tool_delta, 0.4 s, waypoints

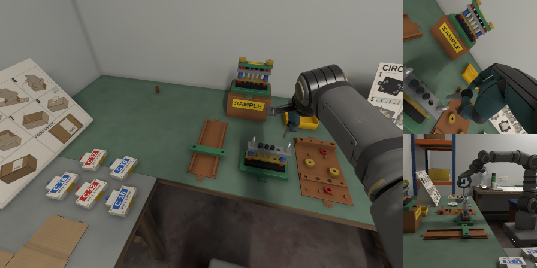R 253 354 408, 17 99 0, 24 -4 97, 6, tips 15 25 90, 15 50 92, 6 38 52. Base. Camera 1345, 0 69 73, 100 0 0

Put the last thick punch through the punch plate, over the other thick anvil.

R514492540500500500494t501505498i501494497m500500500 B500500500
